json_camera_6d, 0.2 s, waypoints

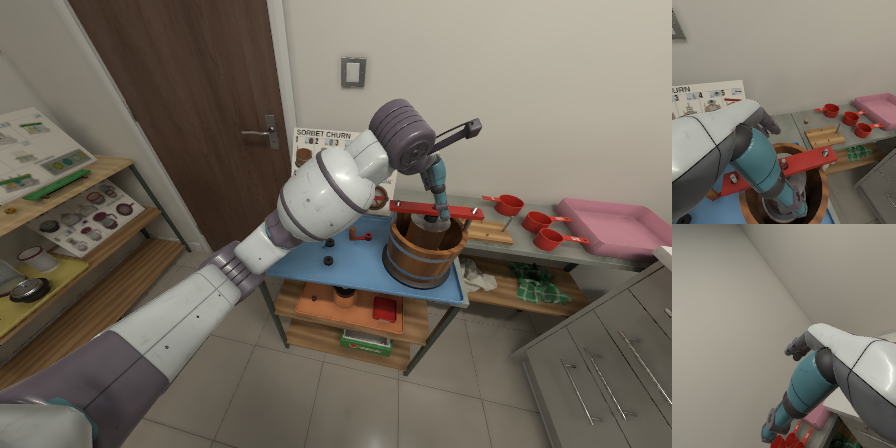R 670 0 170, -13 -52 84, 94 -35 -7, 119, tips 21 -14 152, 30 130 154, 6 130 155. L 253 -70 551, 50 70 51, -18 66 -73, 83, tips 22 13 152, 21 -126 154, 8 -54 93. Base. Head 10 43. Camera 588, 0 -73 -68
{"right": {"position": [0.670, 0.000, 0.170], "rotation": [-0.328, -0.779, -0.535, 0.936, -0.346, -0.070], "gripper": 0.119, "thumb": [0.021, -0.014, 0.152], "index": [0.030, 0.130, 0.154], "middle": [0.006, 0.130, 0.155]}, "left": {"position": [0.253, -0.070, 0.551], "rotation": [0.849, -0.270, -0.454, -0.180, 0.660, -0.729], "gripper": 0.083, "thumb": [0.022, 0.013, 0.152], "index": [0.021, -0.126, 0.154], "middle": [0.008, -0.054, 0.093]}, "base": [0.000, 0.000, 0.000], "head": [0.171, 0.748]}

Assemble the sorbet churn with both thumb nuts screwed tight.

{"right": {"position": [0.670, 0.000, 0.170], "rotation": [-0.329, -0.778, -0.535, 0.935, -0.346, -0.071], "gripper": 0.119, "thumb": [0.021, -0.014, 0.152], "index": [0.030, 0.130, 0.154], "middle": [0.006, 0.130, 0.155]}, "left": {"position": [0.222, -0.085, 0.537], "rotation": [0.866, -0.183, -0.466, -0.248, 0.653, -0.716], "gripper": 0.067, "thumb": [0.022, 0.001, 0.153], "index": [0.022, -0.119, 0.155], "middle": [0.008, -0.054, 0.093]}, "base": [0.000, 0.000, 0.000], "head": [0.171, 0.748]}
